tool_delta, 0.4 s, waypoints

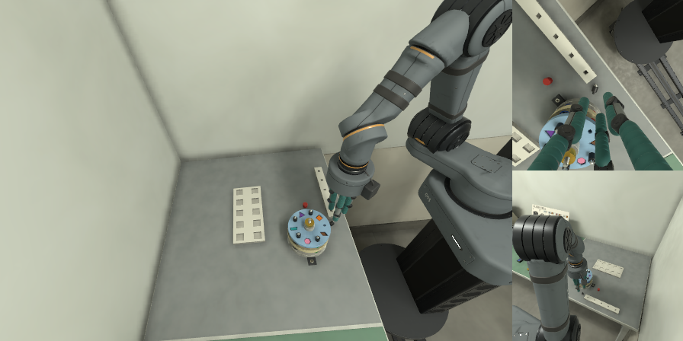R 183 619 378, 0 100 0, 99 0 13, 28. Base. Camera 711, -7 74 67, 100 9 0

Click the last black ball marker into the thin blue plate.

R506505549500500452500 B500500500
